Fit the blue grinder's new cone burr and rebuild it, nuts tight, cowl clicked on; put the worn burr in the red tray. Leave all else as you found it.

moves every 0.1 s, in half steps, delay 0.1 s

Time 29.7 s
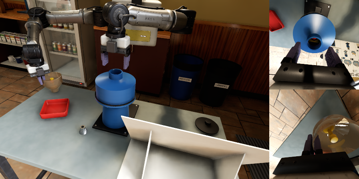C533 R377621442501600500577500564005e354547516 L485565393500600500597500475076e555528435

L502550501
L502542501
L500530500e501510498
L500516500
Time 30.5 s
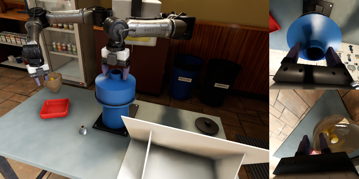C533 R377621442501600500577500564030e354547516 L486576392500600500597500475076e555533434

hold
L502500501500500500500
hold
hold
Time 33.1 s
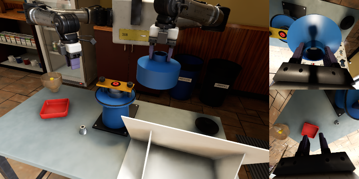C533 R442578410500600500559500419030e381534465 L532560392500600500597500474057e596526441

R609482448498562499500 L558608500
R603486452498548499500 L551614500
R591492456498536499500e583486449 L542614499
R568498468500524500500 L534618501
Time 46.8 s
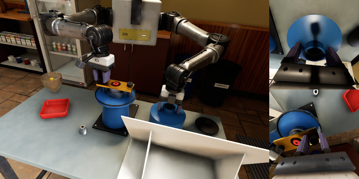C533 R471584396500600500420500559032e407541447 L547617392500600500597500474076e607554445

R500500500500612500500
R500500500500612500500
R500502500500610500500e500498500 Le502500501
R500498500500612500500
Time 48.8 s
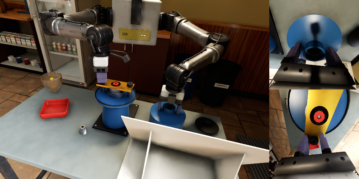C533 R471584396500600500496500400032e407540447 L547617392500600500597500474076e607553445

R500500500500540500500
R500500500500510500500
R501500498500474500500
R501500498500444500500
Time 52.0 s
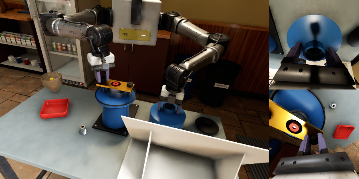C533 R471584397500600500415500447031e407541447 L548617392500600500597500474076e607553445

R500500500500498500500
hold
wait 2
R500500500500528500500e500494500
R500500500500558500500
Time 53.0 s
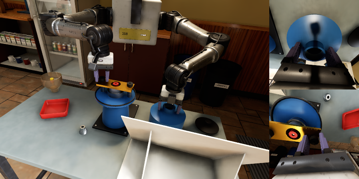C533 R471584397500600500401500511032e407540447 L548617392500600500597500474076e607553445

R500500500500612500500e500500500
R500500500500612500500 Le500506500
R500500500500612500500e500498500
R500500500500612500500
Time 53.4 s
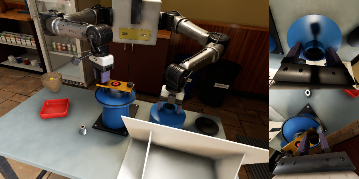C533 R471584396500600500442500581032e407541447 L547617392500600500597500474076e607553445

R500498500500612500500
R500502500500612500500e500496500 Le500502500
R500500500500612500500
R500498500500612500500
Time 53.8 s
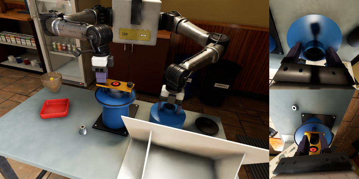C533 R471584396500600499521500598032e407540447 L548617392500600500597500474076e607553445

R500500500500610500500
R500500500500612500500e500498500
R500500500501612498500
R501500498501610498500e500496500 Le502498501
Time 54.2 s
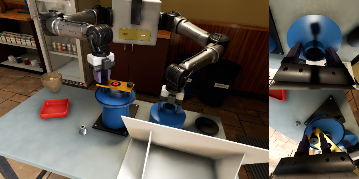C533 R471584397500600500587500550032e407540447 L548617392500600500597500474076e607553445

R500502500500612500500
R500500500500612500500
R500500500500610500500e500498500
R500500500500612500500
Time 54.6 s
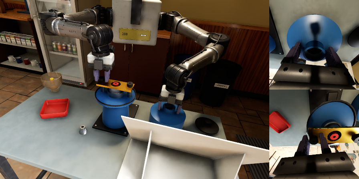C533 R471584396500600500595500470032e407540447 L548617392500600500597500474076e607553445

R500500500500612500500
R499502502500612500500e500498500 Le502500501
R500500500500612500500 Le502508501
R500498500500608500482
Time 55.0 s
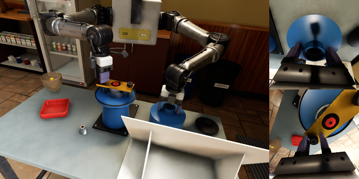C533 R471584397500600500542500409032e407540447 L548617392500600500597500474076e607553445

R500498500500592500500e500498500
R500498500500572500500
R500502500500542500500
R501502498500510500500
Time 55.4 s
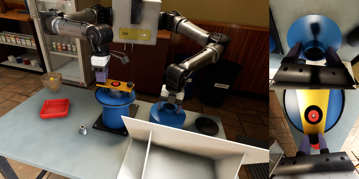C533 R471584397500600500481500402025e407540447 L547617392500600500597500474076e607553445

R501502498500474500500
R501502498500442500500
R501502498500414500500e499496502
R501502498500396500500
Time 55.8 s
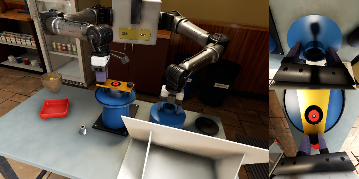C533 R471584397500600500506500400024e407539447 L547617392500600500597500474076e607553445

R501502498500388500500
R501502498500386500500
R501502498500386500500e500500500
R501502498500386500500
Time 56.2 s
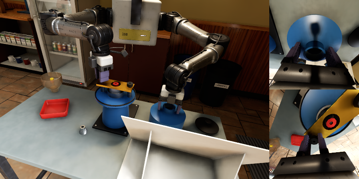C533 R471584397500600500577500436024e407540447 L547617392500600500597500474076e607553445

R501502498500386500500
R501502498500384500500e500500500 Le502500501
R501502498500384500500
R502502497500386500500
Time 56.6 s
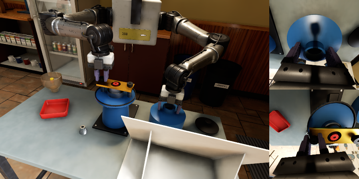C533 R470584397500600500599500514024e406540447 L547617392500600500597500474076e607553445

R502502497500386500500e504502498
R502502497500386500500
R502502497500386500500
R502502497500386500500e501498498 Le502500501
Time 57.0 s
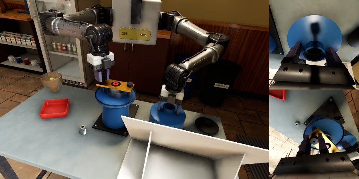C533 R470584397500600500557500582024e406541447 L547617392500600500597500474076e607553445

R503502499500386500500
R503502499500386500500
R503500499500384500500
R503500499500384500500e503496499 Le502500501
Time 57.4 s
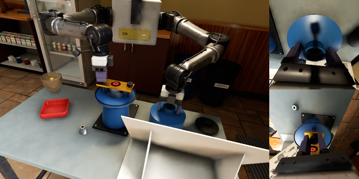C533 R470584397500600500477500597024e406541447 L547617392500600500597500474076e607553445

R503500499500386500500
R503500499500386500500
R503500499500388500500
R503500499500388500500e503498499
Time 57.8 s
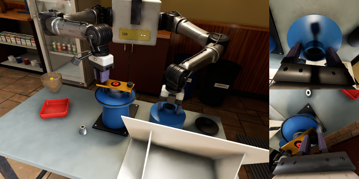C533 R470584396500600500412500547024e407541447 L547617392500600500597500474076e607553445

R503500499500388500500
R502500501500390500510
R502500501500406500507e500500500
R500500500500428500500
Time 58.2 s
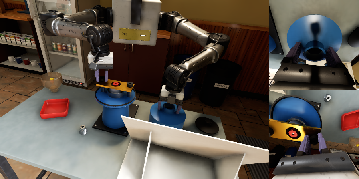C533 R471584396500600500405500469024e407541447 L547617392500600500597500474076e607553445

R500500500500460500500
R500500500500486500500
hold
hold
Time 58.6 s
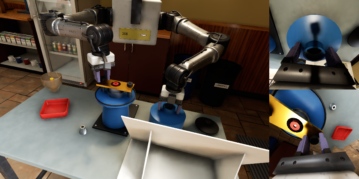C533 R471584396500600500416500446031e407541447 L548617392500600500597500474076e607553445

hold
hold
R500500500500528500500
R500500500500558500500e500496500 Le502500501
R500502500500586500500
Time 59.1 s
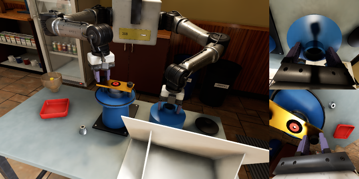C533 R471584396500600500407500464031e407540447 L548617392500600500597500474076e607553445

R500500500500602500500
R500500500500610500500e499496502
R500500500500612500500
R500500500500612500500
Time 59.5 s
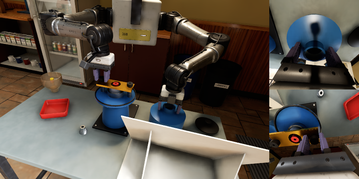C533 R471584396500600500409500542031e407540447 L548617392500600500597500474076e607553445

R500500500500610500500
R500500500500612500500e500496500
R500500500500612500500
R500500500500612500500
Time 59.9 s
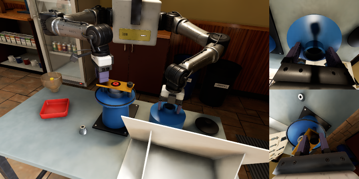C533 R471584396500600500470500595031e407540447 L548617392500600500597500474076e607553445

R500502500500612500500e500500500
R500500500500612500500
R500500500500612500500
R500500500500610500500e500498500
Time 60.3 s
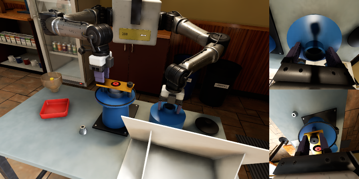C533 R471584396500600500550500586031e407540447 L548617392500600500597500474076e607553445

R500500500500610500500 Le498506499
R500500500500612500500e500498500
R500500500501612498500
R500498500500610500500e500494500 Le502498501
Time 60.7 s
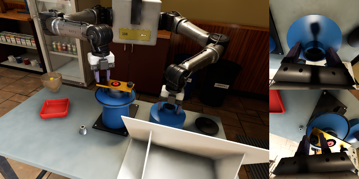C533 R471583396500600500598500521031e407540447 L547617392500600500597500474076e607553445

R500502500500612500500
R500500500500612500500
R500500500500612500500e500498500
R500500500500612500500
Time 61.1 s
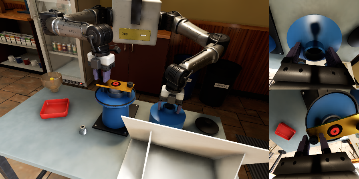C533 R471584396500600500581500442031e407540447 L548617392500600500597500474076e607553445

R500500500500612500500
R500502500500612500500e500498500 Le502502501
R500500500500608500482
R500498500500592500500
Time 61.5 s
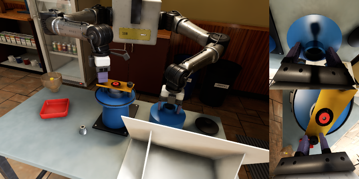C533 R471584396500600500513500401031e407539447 L548617392500600500597500474076e607553445

R500498500500572500500
R500500500500540500500
R501500498500510500500
R501500498498476499500e500494500
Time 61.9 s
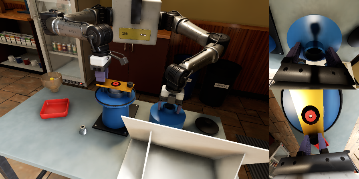C533 R471584397500600501480500402024e407540447 L548617392500600500597500474076e607553445

R501500498498446499500
R501500498500418500500
R501500498500402500500
R501500498500394500500e499498502
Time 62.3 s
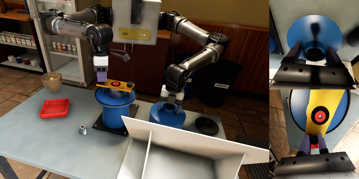C533 R471584397500600500533500406024e407540447 L547617392500600500597500474076e607553445

R501500498500392500500
R501500498500392500500
R501500498500392500500e500500500
R501500498500392500500
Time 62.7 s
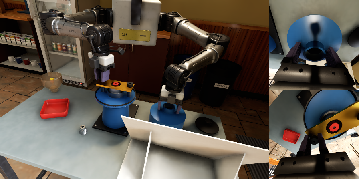C533 R471584397500600500591500458024e407540447 L547617392500600500597500474076e607553445

R501500498500392500500
R501500498500392500500e500500500
R501500498500392500500
R502500497500392500500
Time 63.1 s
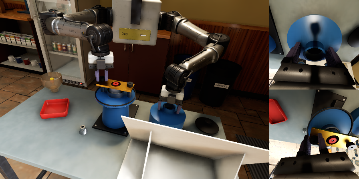C533 R470584397500600500593500536024e407540447 L547617392500600500597500474076e607553445

R502500497500392500500e503498499
R502500497500392500500
R501500498500392500500
R503500499500394500500
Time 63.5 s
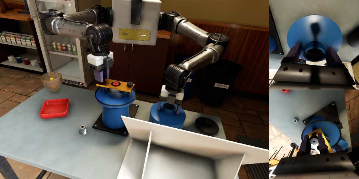C533 R470584397500600500539500592024e407540447 L547617392500600500597500474076e607553445

R503500499500394500500e500500500
R503500499501392498500
R503500499501392498500
R503500499500392500500e503496499 Le502502501
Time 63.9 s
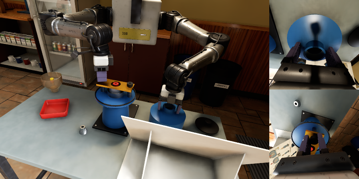C533 R470583397500600500461500592024e407541447 L547617392500600500597500474076e607553445

R503500499500392500500
R503500499500394500500
R503500499500394500500
R502500501500392500500e500496500 Le500502500
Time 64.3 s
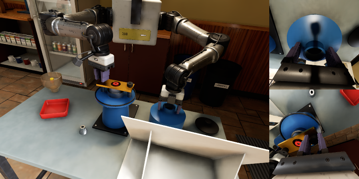C533 R471583396500600500407500537024e407541447 L547617392500600500597500474076e607553445

R500500500500394500500
R500500500500410500500
R500498500500432500500
R500496500500462500500
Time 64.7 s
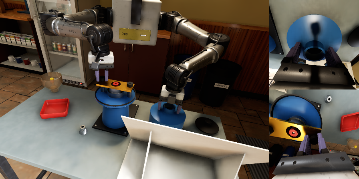C533 R471583397500600500404500472024e407540447 L548617392500600500597500474076e607553445

R500494500500486500500
R500494500
hold
hold
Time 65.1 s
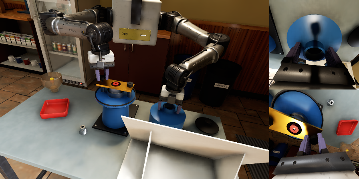C533 R471582397500600500406500466024e407540447 L548617392500600500597500474076e607553445

hold
R500484500 L500480500
R496472507 L500456500500502500500
R483480529500504500500 L497430498500516500500
R466504557500506500500e446498529 L489418498500536500500e499480497
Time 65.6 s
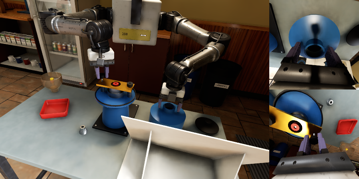C533 R470579398500600500406500466024e404538449 L547610392500600500596500472076e608549445

R453532579502508501500e427510541 L472416500500564500500e489456491
R447556590503512499500e420524548 L460424502500588500460
R449574586501516498500 L455434497500600500460
R454586578500518500500 L456450495501602498460
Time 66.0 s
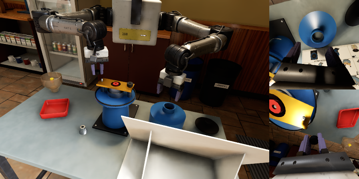C533 R460587415500600500404500473024e388543459 L541593391499600500569500428076e604541443

R462598568502518501500 L458458496500602500460
R468606558502520501500 L460464497500602500468e469478489
R475614546500518500500e473552533 L462470498498602499500e468480488
R480616534500514500500 L463472497498602499500e468486488
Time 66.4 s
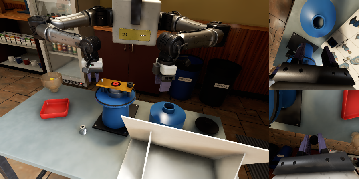C533 R452609429500600500401500488024e380554467 L532584391500600500500500400041e597537440

R487610522500512500500 L461472495500602500500e467486490
R493600512500508500500 L458476496500602500500e461492487
R497574505498504499500 L455474497500602500500e460490488
R499550502498502499500 L451474497500604500500e458490489
